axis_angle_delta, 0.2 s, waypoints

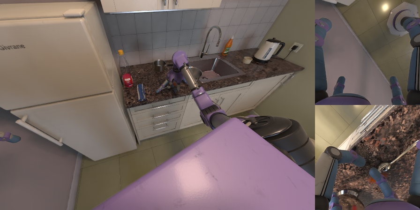R 615 -497 45, 8 -3 -100, 98 -17 9, 20, tips 0 -20 163, 144 0 160, 0 20 163, -144 0 160. L 444 405 289, 0 0 -100, 0 -100 0, 195, tips 0 110 179, 110 0 179, 0 -110 179, -110 0 179. Camera 88 -39 617, 57 -33 -75, -50 -87 0

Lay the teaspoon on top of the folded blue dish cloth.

right position: 1.6 0.8 -0.5; rotation: 0.00 0.43 -0.90 0.5; gripper: 2.1; thumb: 0.0 0.0 0.0; index: 0.3 0.0 -0.3; middle: 0.0 0.1 0.1; ring: -0.3 0.0 -0.3
left position: 0.0 0.0 0.0
